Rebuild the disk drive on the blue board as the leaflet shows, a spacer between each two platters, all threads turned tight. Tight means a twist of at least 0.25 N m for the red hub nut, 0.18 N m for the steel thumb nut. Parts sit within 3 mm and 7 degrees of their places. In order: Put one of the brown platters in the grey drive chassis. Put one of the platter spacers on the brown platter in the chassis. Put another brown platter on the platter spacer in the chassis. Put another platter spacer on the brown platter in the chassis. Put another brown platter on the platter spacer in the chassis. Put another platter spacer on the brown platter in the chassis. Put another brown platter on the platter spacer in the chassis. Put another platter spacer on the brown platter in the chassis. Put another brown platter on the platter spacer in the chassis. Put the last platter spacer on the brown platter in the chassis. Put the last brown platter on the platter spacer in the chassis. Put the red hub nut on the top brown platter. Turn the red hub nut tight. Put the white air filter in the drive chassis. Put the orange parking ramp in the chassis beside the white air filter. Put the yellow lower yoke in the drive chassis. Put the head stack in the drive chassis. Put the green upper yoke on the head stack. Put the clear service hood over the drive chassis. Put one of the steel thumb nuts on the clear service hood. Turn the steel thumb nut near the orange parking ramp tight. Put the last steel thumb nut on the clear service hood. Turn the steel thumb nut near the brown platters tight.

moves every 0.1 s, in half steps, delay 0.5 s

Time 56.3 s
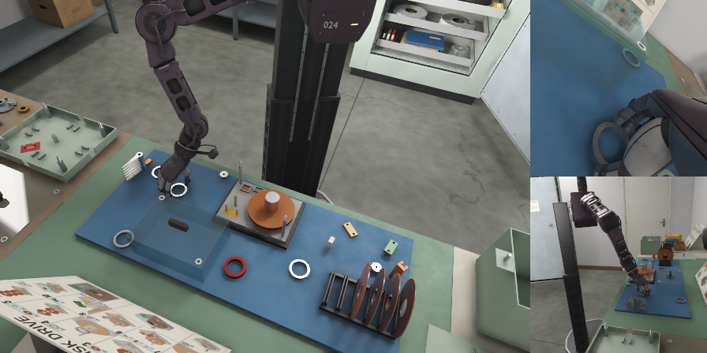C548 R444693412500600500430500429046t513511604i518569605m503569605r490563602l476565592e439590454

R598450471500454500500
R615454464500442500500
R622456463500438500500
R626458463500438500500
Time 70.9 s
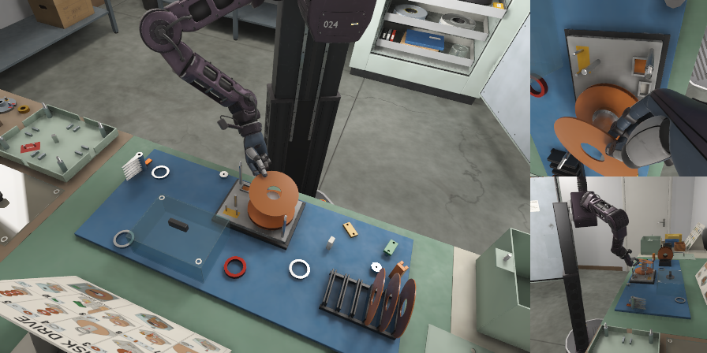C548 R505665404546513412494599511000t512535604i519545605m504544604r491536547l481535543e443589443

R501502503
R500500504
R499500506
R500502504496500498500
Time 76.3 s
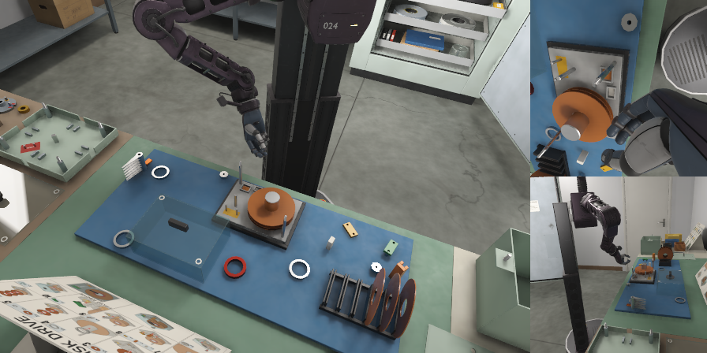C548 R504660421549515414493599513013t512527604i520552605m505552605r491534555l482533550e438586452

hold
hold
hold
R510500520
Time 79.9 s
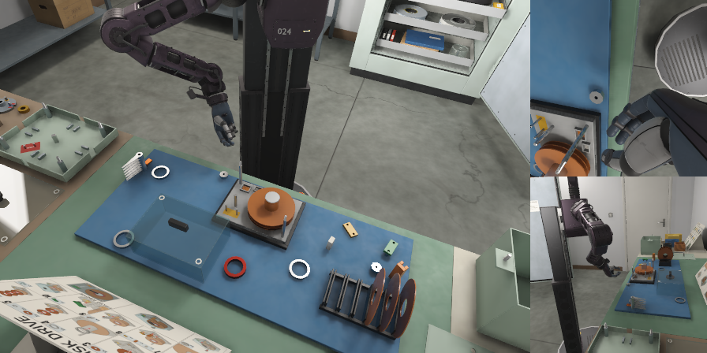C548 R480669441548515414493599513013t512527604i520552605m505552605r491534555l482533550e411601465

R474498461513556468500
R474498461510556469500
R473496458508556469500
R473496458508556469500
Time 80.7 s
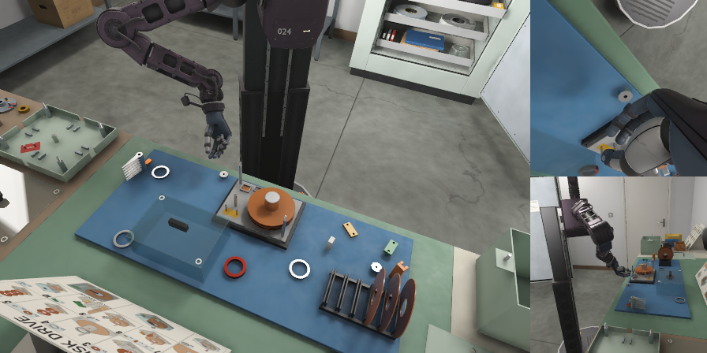C548 R467669427487525404544588517013t512527604i520552605m505552605r491534555l482533550e411599464

R471496458502556468500
R471496458501556470500
R470496457499558469500
R470496457498556468500e501488489
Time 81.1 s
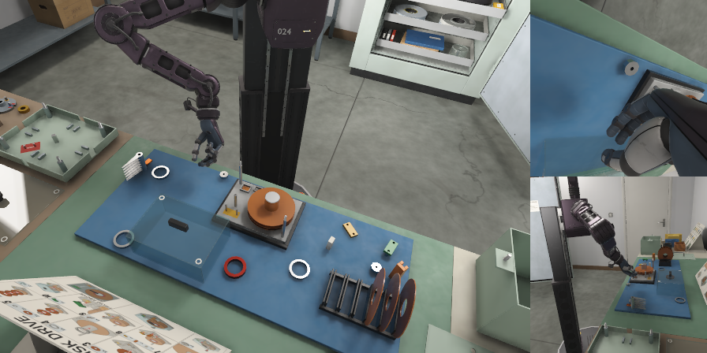C548 R459669418454539420569572496013t512527604i520552605m505552605r491534555l482533550e411597463

R469496459498556468500
R467496458497556470500
R467496458495558469500
R467496458494558471500
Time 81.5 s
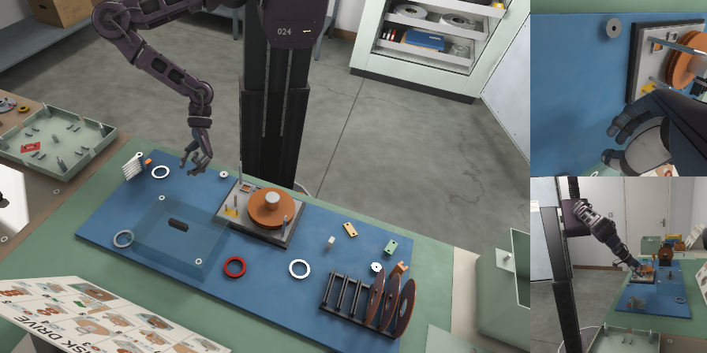C548 R452669410437553443576555466013t512527604i520552605m505552605r491534555l482533550e411595462

R467496458492556470500
R465494457492558470500
R466496460491558472500
R466496460489556472500
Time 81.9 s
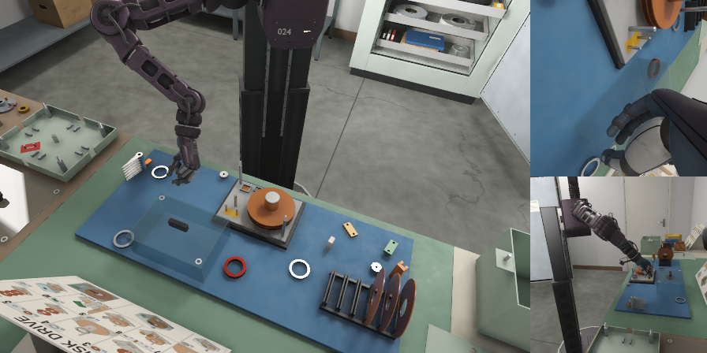C548 R446669403432565466569540439013t512527604i520552605m505552605r491534555l482533550e411594460

R463496460487556472500
R463496460487558472500
R465496461486558473500
R465496461485558475500
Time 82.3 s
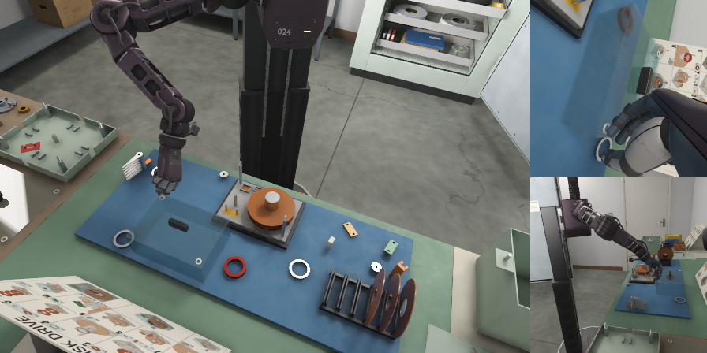C548 R438668394441581493540522411013t512527604i520552605m505552605r491534555l482533550e412594458

R463498462483558476500
R464502465482556478500e510508483
R464504465482556478500
R467506467483554479500
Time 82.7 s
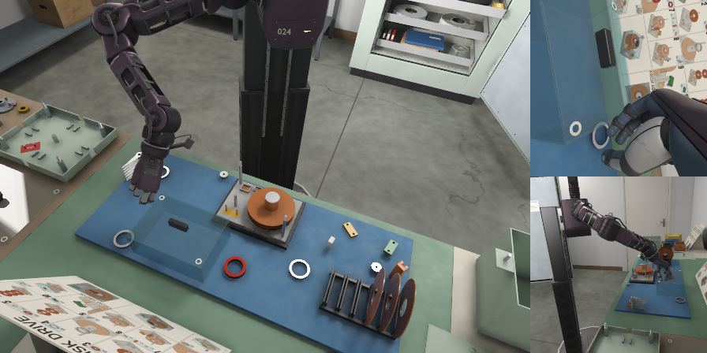C548 R431668386459591507504509401013t512527604i520552605m505552605r491534555l482533550e413595456

R470508470485548480500
R474514475486542482500
R479526479489534486500
R485538486492528489500
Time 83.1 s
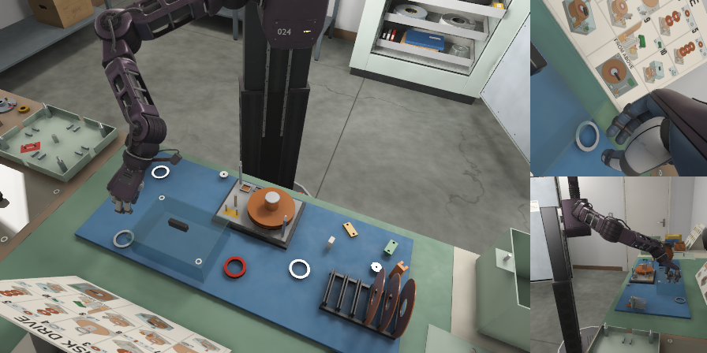C548 R423669378480598509464501407013t512527604i520552605m505552605r491534555l482533550e415597453

R490548493494518495500
R498550499
R502532501
hold
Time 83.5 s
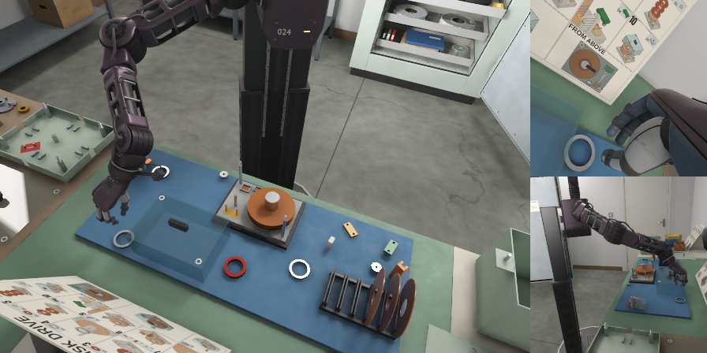C548 R417672371496600503435500424013t512527604i520552605m505552605r491534555l482533550e418600449

hold
hold
hold
hold
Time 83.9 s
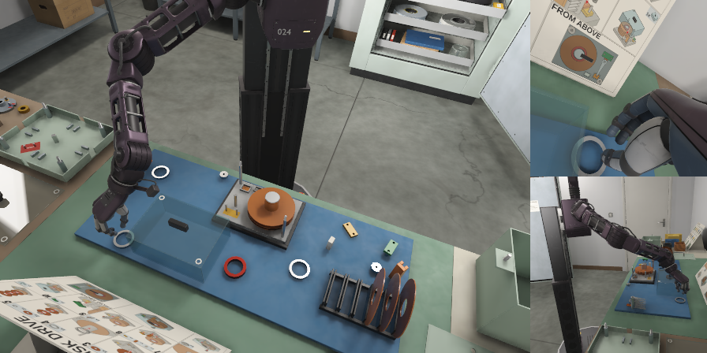C548 R416681369500600500427500432013t512527604i520552605m505552605r491534555l482533550e423606446

R503498504
hold
hold
R502498501
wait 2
Rt500496501i500505502m500502500r500500501
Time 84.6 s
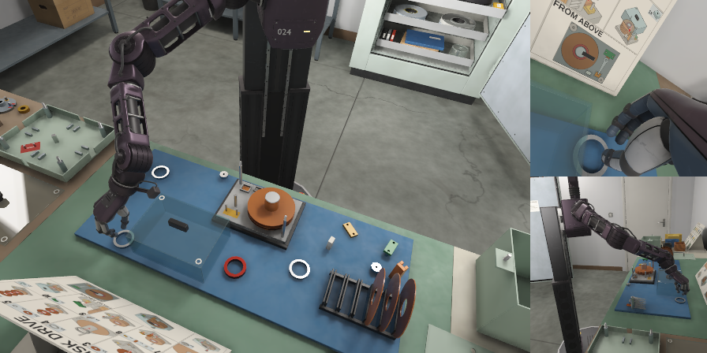C548 R416682369500600500427500431013t512527604i520552605m505552605r491534555l482533550e423607446

Rt500485502i500517503m500511502r500498510l501499503
Rt500472501i499529501m499523502r499506532l501501522
Rt500468498i498530497m498527501r498537545l498520539
Rt500476497i498521496m498525498r498552536l493550533
Rm499517497r499545515l493551515
Rm500509498r500527500l497536497
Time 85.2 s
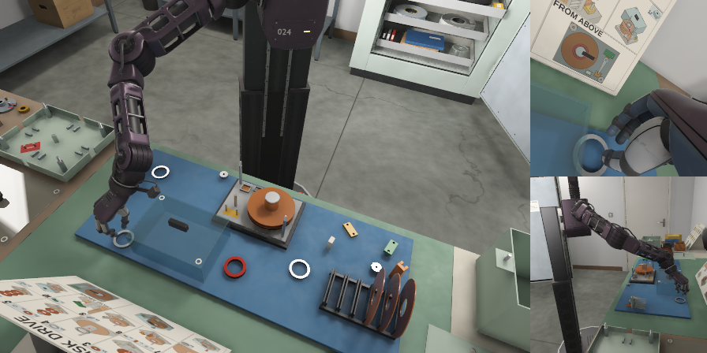C548 R416682370500600500427500431017t512525605i520555606m505553605r491533556l482533550e423607446

Rr500512498l500513496
Rm500501500
R502502501t500505501i500493501m500493500r500494500l500494503
R501516503t500511501i500491501m500488500r500488500
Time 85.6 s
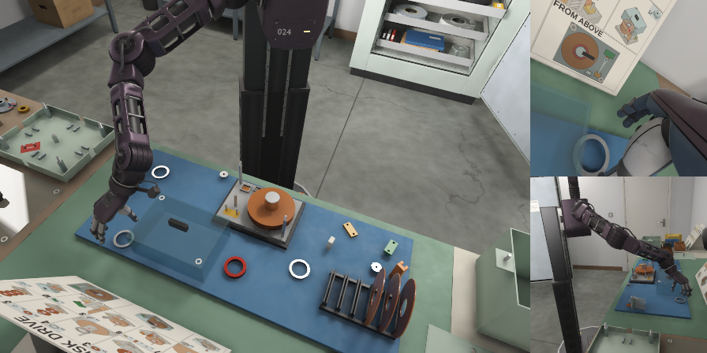C548 R416682370500600500427500431081t512492604i518587605m503584606r489572604l478563592e423607446

R501532503t500508501i500492501r500490500l500498501
R501538503t500505500i500494500m500495500r500496500l500498501
R504536502t500502500i500497500r500499500
R502530501t500507500i500495500m500498500
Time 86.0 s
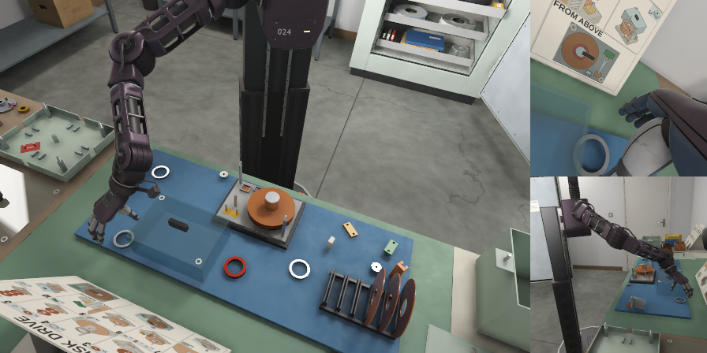C548 R416682369500600500427500431081t512490603i518589604m504589605r489589602l477586587e423607446

R504526502t500503500i500498500m500499500
R503516504t500501500i499500500
Rt500498500i500502500
R501500503i500501500
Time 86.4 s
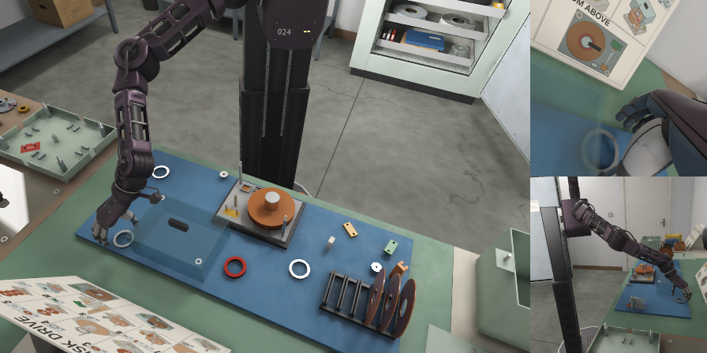C548 R416688370500600500427500431066t512499605i518578605m504578605r489578602l476581590e425610445

hold
Rt500504500i500494500m499495500r500496500l501496501
hold
Rt500504500i500495500r500495500l500496501
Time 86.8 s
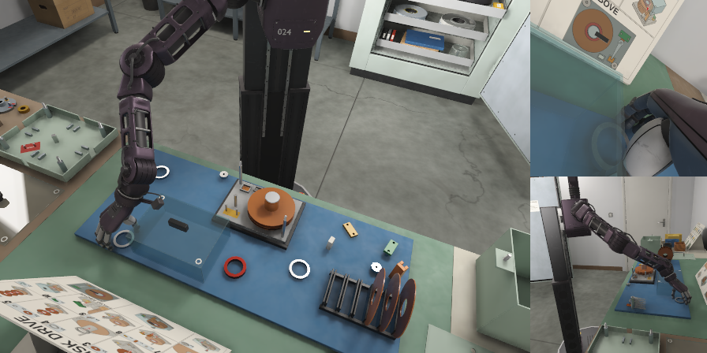C548 R416693370500600500427500431061t512503605i518576605m504577605r489578602l476579590e428613444

Rt500504500i500495500m500495500r500495500l500494501
Rt500504500i500495500m500495500r500495500l500494500
Rt500504500i500495500r500495500l500495500
Rt500499500i500500501m500495500r500495500l500496500
Ri500501500m500495500r500495500l500495500
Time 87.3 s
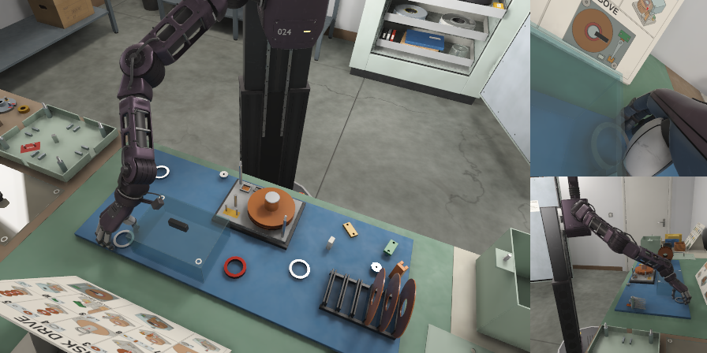C548 R416693370500600500427500431056t512505605i518572605m503575605r489575602l477575591e428613444

Rm500495500r500495500l500495500
Rm500495501r500495500l500496500
Rm500495500r500495500l500495500
Rr500495500l500495500
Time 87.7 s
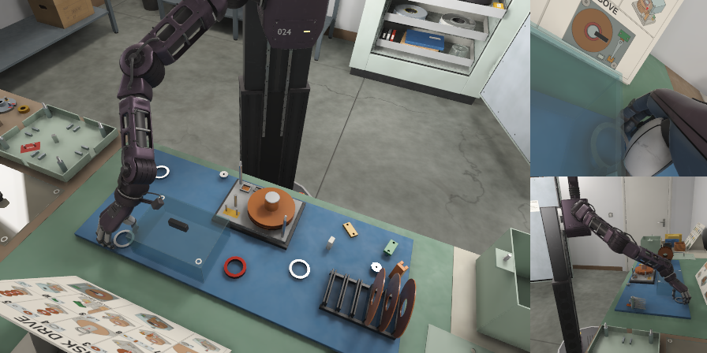C548 R416693370500600500427500431050t512507605i518568605m503572605r489569602l477569592e428613444

Rm500495500r500495500l500495500
Rt500502500i500499500m500499500r500502500l500504500
Rt500508500i500497500
Rt501512499i500494499m500497499
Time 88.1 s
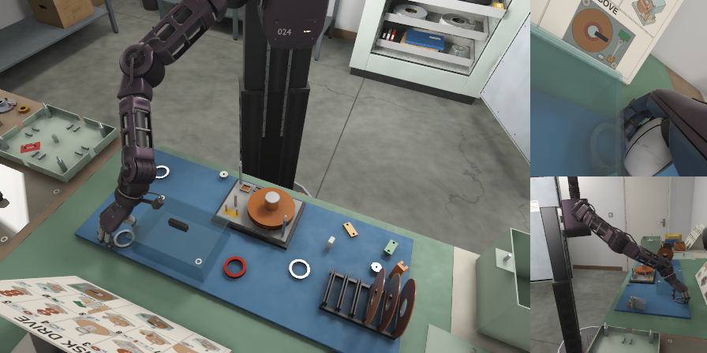C548 R416693370500600500427500431050t512506605i518569605m503567605r489563602l477563592e428613444

Rt501513499i500494499m500496499
Rt501513499i500492499m500493499r500499500l500499500
Rm500492499r500498500l500498500
hold
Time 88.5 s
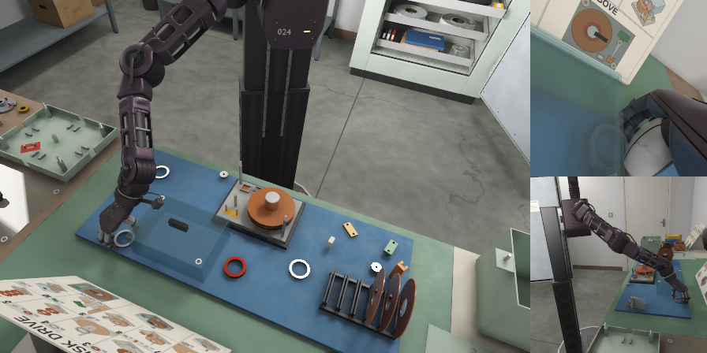C548 R416693370500600500427499431050t512506605i518569605m503566605r489558602l477559592e428613444

hold
R502492501
R502478501
R502452501e478468505
R504428502500498500500
R513404504500494500500
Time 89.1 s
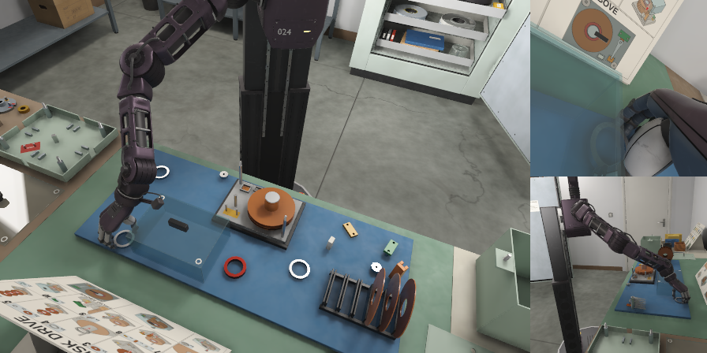C548 R416693370500600500427500431046t513509604i518568605m503566605r489561602l477563592e428613444

R534394507501486498500
R566404514501472498500
R596430521502458501500t499513499m501494499
R618454527502448501500
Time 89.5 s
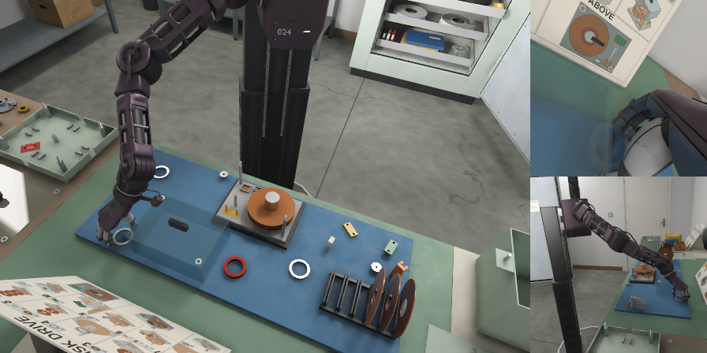C548 R416688370500600500427500431045t513508605i518567605m503565605r489560602l477562592e426610445

R624470528501446498500
R628476530501444498500
R628478528501444498500e505498489
R630480529501444498500e509498482
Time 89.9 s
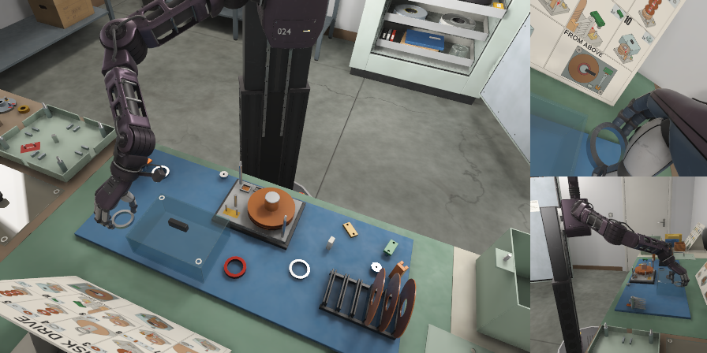C548 R422669371500600500435500424045t513508605i518567605m503565605r489560602l477562592e418600450

R630480529501444498500
R628480530500444500500
R630480529500444500500
R630480529501444498500
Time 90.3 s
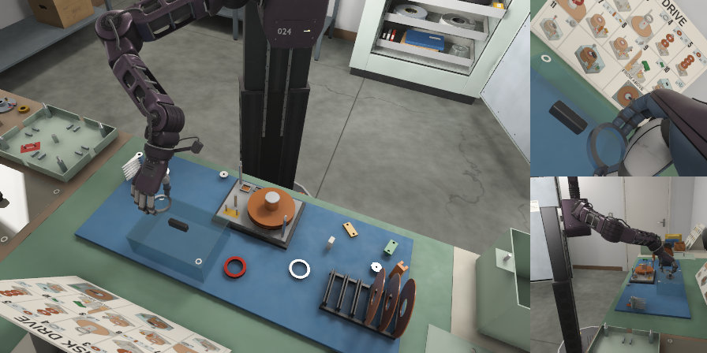C548 R446661377500600500467500406046t512508605i518567605m504566606r489560602l477562592e416597452

R628480530501444498500
R621488529501446498500
R616502526500450500500t501513499i499493500e548516454
R588532520500462500500
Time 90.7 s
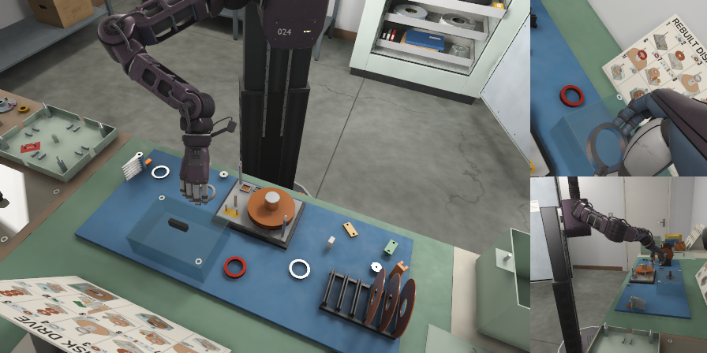C548 R469658382500600500501500400046t512508605i518567605m504566606r489560602l477562592e419599447

R556558513500476500500
R527566508501488498500
R509556504
R501532503
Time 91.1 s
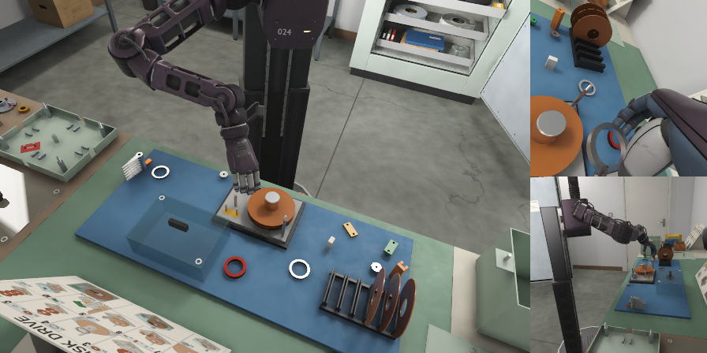C548 R498654389500600500544500410046t512508605i518567605m504566606r489560602l477562592e427603439

R501512503
hold
hold
R503508499497500496500
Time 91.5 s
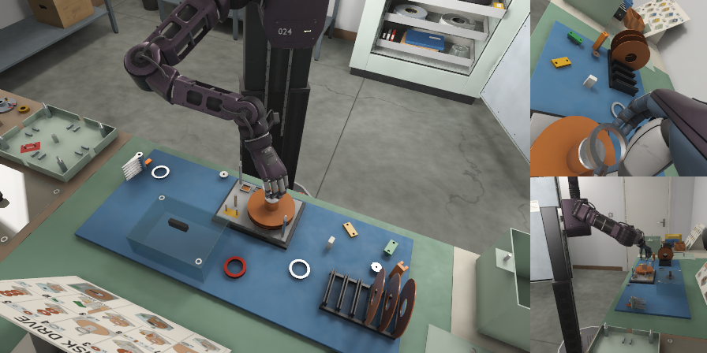C548 R511663392500600500561501421046t512508605i518567606m504566606r489560602l477562592e435609434

R503518499495500496500
R501532498497500496500
R502538501
R502544501
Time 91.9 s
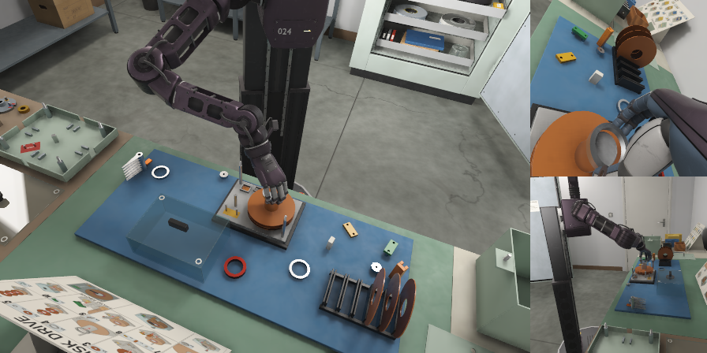C548 R511668392500600500561500421046t512508605i518567606m504566606r489560602l477562592e436611435

R502544501
R501528503
R501510503
hold
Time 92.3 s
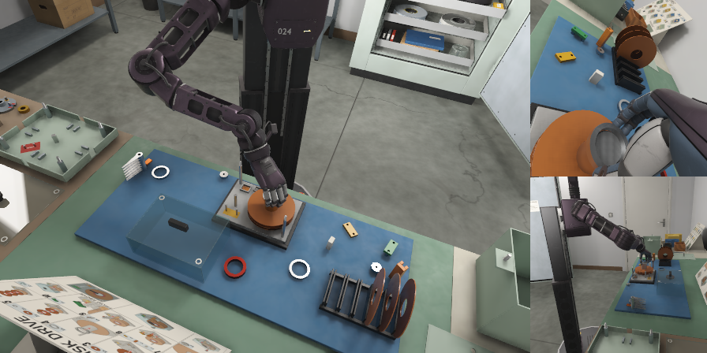C548 R512670391502600499561498421046t512508605i518567606m504566606r489560602l477562592e436613436

hold
hold
Rt501507500i500496500m500497500
Rt500501500i500500501m500499500
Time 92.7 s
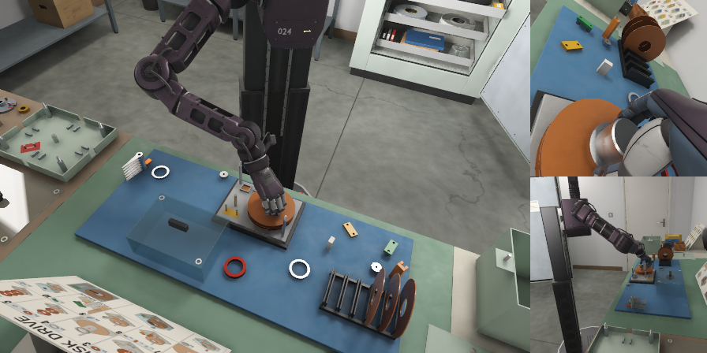C548 R512679391503600499561497421046t512508605i518567606m504566606r489560602l477562592e438617437

Rt500498500i500502500m500502500r500502500l500502500
Rt500496500i500504500m500504500r500505500l500505500
Rt500492499i500509499m500511499r500513500l500512500
Ri500507499r500513500l500512499
Rt500493500m500506500r500511500
Rt500498500i500501500m500501500
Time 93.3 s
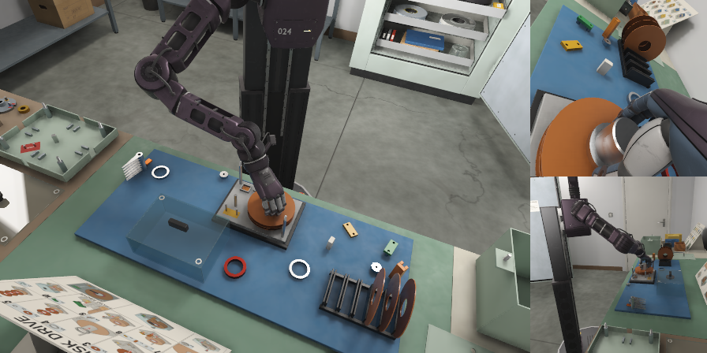C548 R511679391502600499561497421047t513508605i518568606m503566606r489560602l477562592e437617437

R502484501t500501500
R502458501t500503500l501500500
R502428501t500503500e484462488
R504408502e481452484
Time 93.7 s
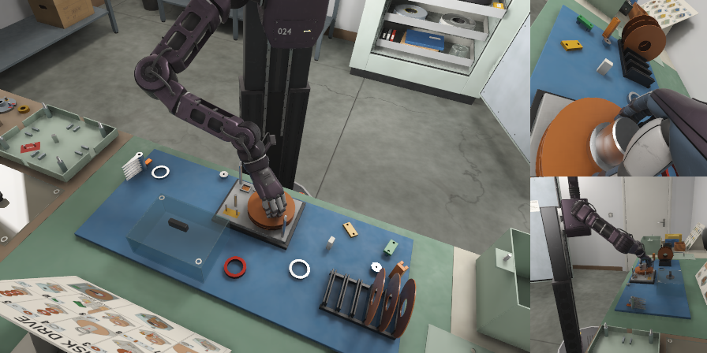C548 R511680391502600499561497421059t513503604i518574606m503573606r489569603l476571592e437617437

R502410501
R502426501
R502456501
R504480502
